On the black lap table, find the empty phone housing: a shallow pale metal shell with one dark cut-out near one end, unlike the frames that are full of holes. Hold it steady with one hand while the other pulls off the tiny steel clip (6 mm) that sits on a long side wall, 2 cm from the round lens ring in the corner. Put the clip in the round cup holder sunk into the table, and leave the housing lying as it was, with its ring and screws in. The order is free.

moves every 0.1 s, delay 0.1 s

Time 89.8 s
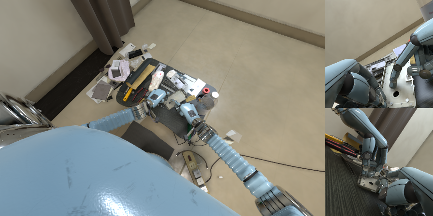C568 R523659309482597515465479591000t534619586i532667627m506563569r491558562l479558556e579590211 L501654325519598503448512416000t517420626i520404628m505430580r490437568l479439560e410593255

Ri495482510 L502502502
L503502503m499501498
L504502503t500498499
hold
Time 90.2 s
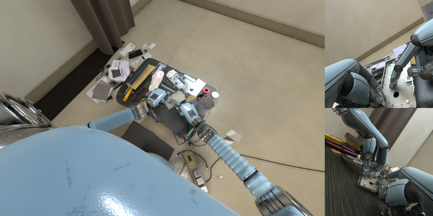C568 R523659309481597515465479591000t534619586i532667627m506563569r491558562l479558556e579590211 L501654325519598503448512415000t517420626i520404628m504430579r490437568l479439560e410593256

Ri496482509
Li501500500
L500502500m499501499
hold
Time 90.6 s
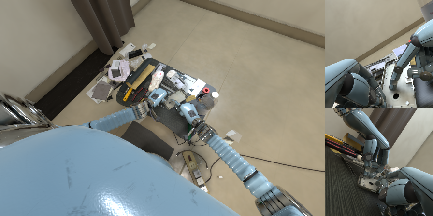C568 R522659309481597516464479591000t534619586i532667627m506563569r491558562l479558556e579590211 L502654326519598503448512415000t517419626i520404628m504431579r490437568l479439560e411593256

Ri496482508
hold
hold
hold
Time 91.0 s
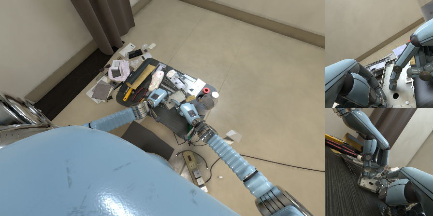C568 R522659309481597515464479591000t534619586i532666627m506563569r491558562l479558556e579590211 L502654325519598503448512415000t517419626i521404628m503431579r490437568l479439560e411593256

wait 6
Lt500500499m499500499
Ri497483509
hold
hold
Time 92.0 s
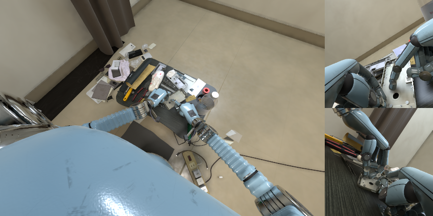C568 R522659309482597515464479591000t534619586i532667627m506563569r491558562l479558556e579590211 L502654325519598503448512415000t517419625i521404628m503431578r490437568l479439560e411593256

Lt500502501i500502500m500500503r500499503l501500503
hold
L500500500i500502500
Ri496482510 L500499500t500504501r500500501
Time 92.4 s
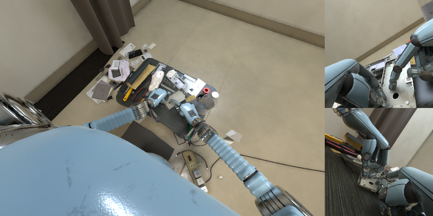C568 R523659309482597515465479591000t534619586i532667627m506563569r491558562l479558556e579590211 L502654325519598503448512415000t517421626i521405628m503431580r491437571l479440563e411593256

L500498500
Ri495482510 L500498500
Ri495482509 L500496501501501499500t499501500m499499501
Ri495483509 L501494502501503498500
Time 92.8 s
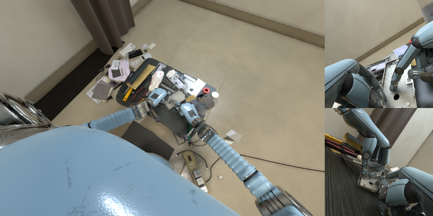C568 R523659309481597516465479591000t534619586i532667627m506563569r491558562l479558556e579590211 L502653325519598503448513416000t517425627i521405628m503431581r491437572l479440563e410593256

L501494503502505496500t499496500
Ri496483508 L501496504504507494500t500495500
Ri496484508 L500498503504507494500t500498500
Ri496483508 L500499502503505496500t500499500i500501500
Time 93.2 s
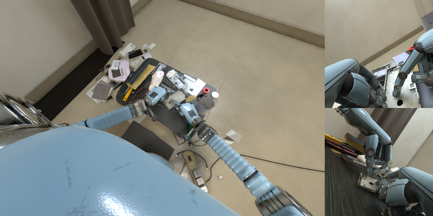C568 R522659309481597516464479591000t534619586i532667627m506563569r491558562l479558556e579590211 L503650327526596506442520421000t516422627i521405628m502431581r491437572l479439563e408591258

Ri496482508 Lt500497499m499500500r500500499l501500499
Lt500496499i501502499m499500499r500500498l501500498
Lm499500498r500500497
Lm499500498l500500498
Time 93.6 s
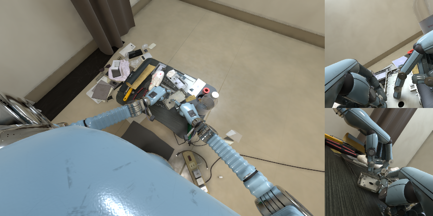C568 R522659309481597515464479591000t534619586i532667627m506563569r491558562l479558556e579590211 L503650327528596507440523423000t516420626i522406627m502430581r490437571l480439562e407591258

Lm499501498
Ri496482509 L500501500r500501498
Ll501500499
Li499500500m500500499
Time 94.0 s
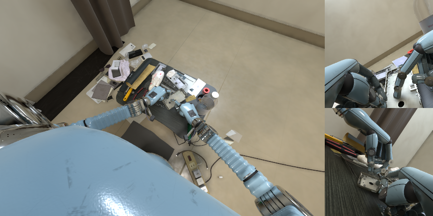C568 R522659309481597515465479591000t534619586i532667627m506563569r491558562l479558556e579590211 L503650327528596507440523423000t516420626i522406627m501431579r490437569l479439560e407591258

Lm500500499r500500499
hold
Ri496482510
hold
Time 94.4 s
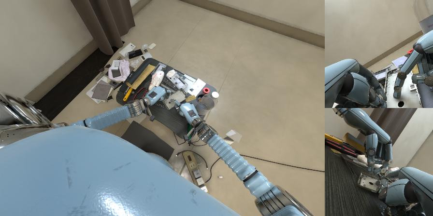C568 R522659309481597515465479591000t534619586i532667627m506563569r491558562l479558556e579590211 L503650327528596507440523423000t516420626i521406627m502431579r490437568l479439560e407591258

Ri496482510
hold
Lr499500500
hold
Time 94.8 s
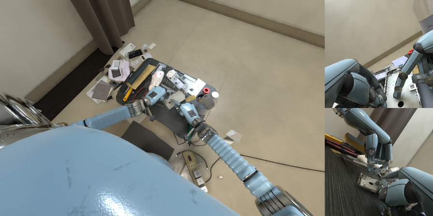C568 R523659309481597515464479591000t534619586i532667627m506563569r491558562l479558556e579589211 L503650327528596507440523423000t516420626i521406627m502431579r490437568l479439560e407591258

hold
Ri497482509 Lr500500499
Lt500499499
Lm499500499
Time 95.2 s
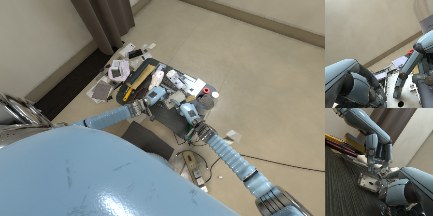C568 R523659309481597515464479591000t534619586i532667627m506563569r491558562l479558556e579589211 L503650327528596507440523423000t516420626i521406627m502431579r490437569l479439560e407591258

Ri496482509
hold
hold
Ri495482508
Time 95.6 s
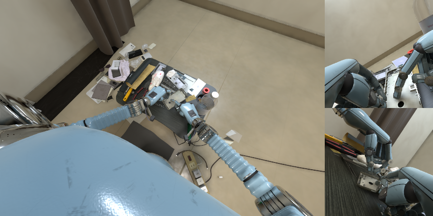C568 R523659309481597516465479591000t534619586i532667627m506563569r491558562l479558556e579590211 L503650327528596507440523423000t516420626i521406627m502431578r490437568l479439560e407591258

hold
Lt500499500
Li500501500
hold
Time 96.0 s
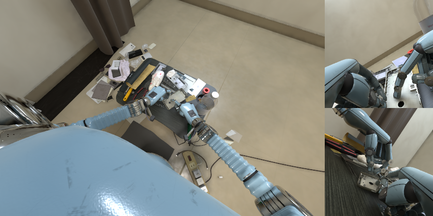C568 R522659309481597515465479591000t534619586i532667627m506563569r491558562l479558556e579590211 L503650327528596507440523423000t516420626i521406627m502431578r490437568l479439560e407591258

hold
Ri496482509
Lt500501500m499499504r500500503l501500503
Lt500505500
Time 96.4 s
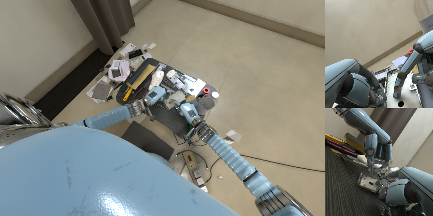C568 R522659309481597515465479591000t534619586i532667627m506563569r491558562l479558556e579590211 L503650327528596507440523423000t516420626i522406627m501431578r490437568l479439560e407591258

hold
Li500501500r499500501
Lt500501501
Lt500498500i501501500
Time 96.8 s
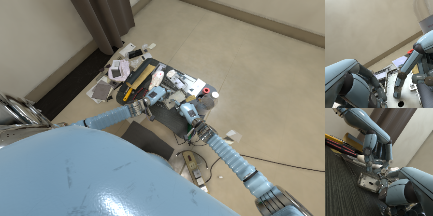C568 R522659309481597515465479591000t534619586i532667627m506563569r491558562l479558556e579590211 L503650327528596507440523423000t516425626i522405628m501431581r489436572l479439563e407591258

Lt500496500
Ri496482510 Lt500501500
Lt500501500r500501500
Ri496482510 Lt500502500
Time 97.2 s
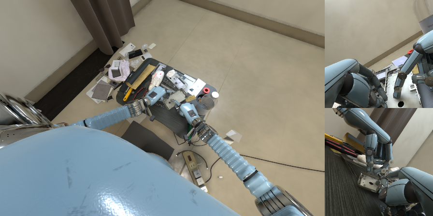C568 R523659309481597515465479591000t534619586i532667627m506563569r491558562l479558556e579590211 L503650327528596507440523423000t516424626i523406628m501430582r489436572l479439563e407591258

Lt500496500i499501500
Ri496482509
Lt500499500
Lt500499500
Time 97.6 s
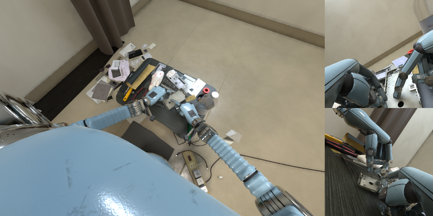C568 R523659309481597515464479591000t534619586i532667627m506563569r491558562l479558556e579590211 L503650327528596507440523423000t516422627i522406628m501430582r489436572l479439563e407591258

Lt500497499m500500499r499500499
Lm499500498r499501498l501500498
Lm499500497r499501497
Ll502500498
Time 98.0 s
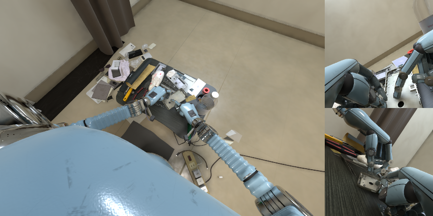C568 R523659309481597516464479591000t534619586i532667627m506563569r491558562l479558556e579590211 L503650327528596507440523423000t516421626i522406628m501430581r488437571l478439562e407591258

Ri496482508 Li500501500r500500498
Lr500500498l502500499
hold
hold
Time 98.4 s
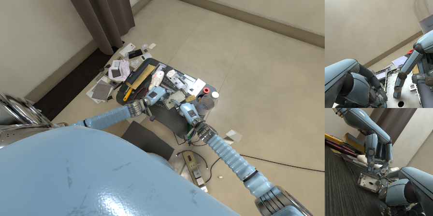C568 R522659309481597515465479591000t534619586i532667627m506563569r491558562l479558556e579590211 L503650327528596507440523423000t516420626i522407628m501430579r488436569l478439560e407591258

Lm500500499
hold
Ll501500499
Lm499500499
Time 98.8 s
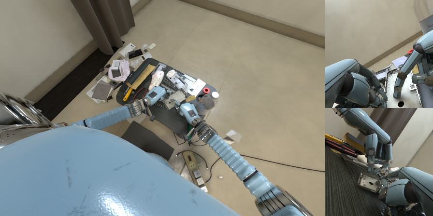C568 R522659309481597515465479591000t534619586i532667627m506563569r491558562l479558556e579590211 L503650327528596507440523423000t516420626i522407628m501430579r488436569l478439560e407591258

hold
Ri496482509
hold
Lr501501499
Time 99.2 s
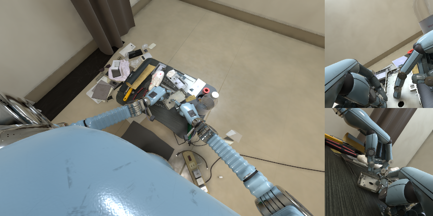C568 R522659309481597515465479591000t534619586i532667627m506563569r491558562l479558556e579590211 L503650327528596507440523423000t516420626i522407628m501430579r488436569l478439560e407591258

hold
Ll501500500
hold
Ri496483510
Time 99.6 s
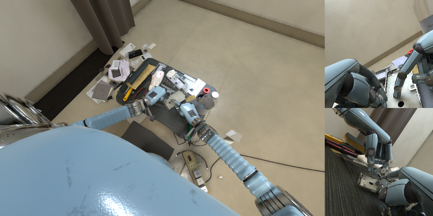C568 R522659309481597515465479591000t534619586i532667627m506563569r491558562l479558556e579590211 L503650327528596507440523423000t516420626i522407628m501430579r489437569l478439560e407591258

hold
Ri496482510
Ri496483509 Li499500500
Ri496482509
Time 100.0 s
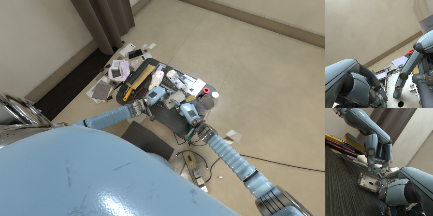C568 R523659309481597515464479591000t534619586i532668627m506563569r491558562l479558556e579589211 L503650327528596507440523423000t516420626i522407628m501430579r489437569l478439560e407591258

hold
R503515497 Li500501499
Ri496483508
hold
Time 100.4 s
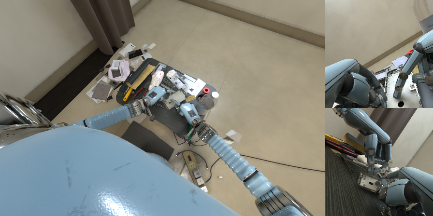C568 R523659309481597516464479591000t534619586i532667627m506563569r491558562l479558556e579589211 L503650327528596507440523423000t516420626i522406627m501431579r489437568l478439560e407591258

hold
Ri496482508 Ll502500500
hold
Lr500500499
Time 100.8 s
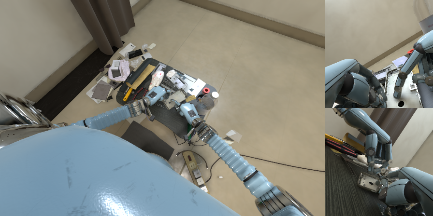C568 R522659309481597515464479591000t534619586i532667627m506563569r491558562l479558556e579589211 L503650327528596507440523423000t516420626i522407627m501431579r489437568l478439560e407591258

hold
Ri496482509
hold
hold
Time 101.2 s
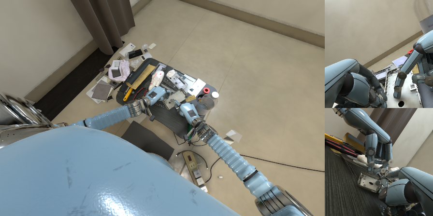C568 R522659309482597515465479591000t534619586i532667627m506563569r491558562l479558556e579589211 L503650327528596507440523423000t516420626i522407627m501430579r489436568l478439560e407591258

Ri496482510
Ll501500500
hold
hold
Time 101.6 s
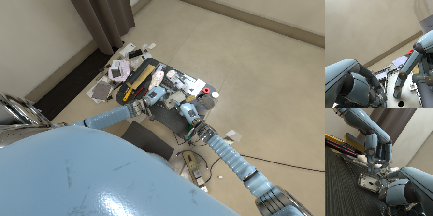C568 R523659309482597515465479591000t534619586i532667627m506563569r491558562l479558556e579589211 L503650327528596507440523423000t516420626i522407627m501430579r489436568l478439560e407591258

hold
hold
Lr499501500
hold
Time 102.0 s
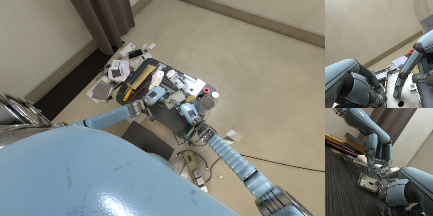C568 R522659309481597515464479591000t534619586i532667627m506563569r491558562l479558556e579589211 L503650327528596507440523423000t516420626i522407627m501430579r489436568l478439560e407591258

hold
hold
Lr500500499
Ri496481509 Li501500500m498500499l501500500
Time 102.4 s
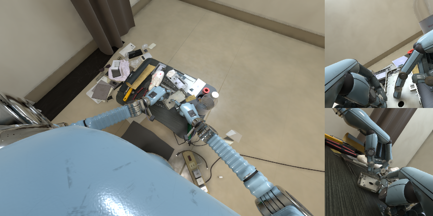C568 R522659309481597515464479591000t534619586i532667627m506563569r491558562l479558556e579589211 L503650327528596507440523423000t516420626i522407627m501431579r488437569l478439560e407591258

L500501500500499500500t500499500i501499500r500501500
L500502499501496501500t500502500i500496500m499500501r500501501l501500501
L499502498502494502500t500504500i499492500m499499502r500500502l502500503
L499502497502493502500t499505500i498492500m499499502r500500502
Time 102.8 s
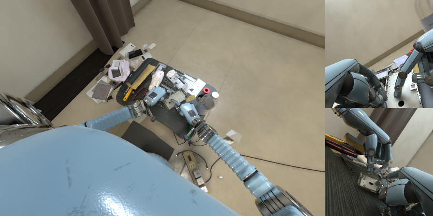C568 R523659309481597515465479591000t534619586i532666627m506563569r491558562l479558556e579589211 L503650327527596509443523421000t516422627i523404627m500431580r488437569l477439560e408592256

L499503498502493501500t500503500m499499502
L499505498501495499500i499498500m499500501r500501501
Ri496482508 L499506499500497499500
L500505500500498499500t499501501
